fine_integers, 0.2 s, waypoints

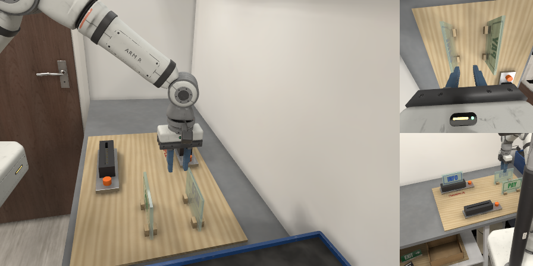R 645 -19 159, -1 4 -100, -99 -16 1, 32. Base. Camera 584 -634 576, 16 88 -45, 99 -14 8
64510,-1926,15853,-23732,20221,549,3163,0,0,0

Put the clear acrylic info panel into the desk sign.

68349,-3785,15547,-23909,20366,42,3163,16,0,0
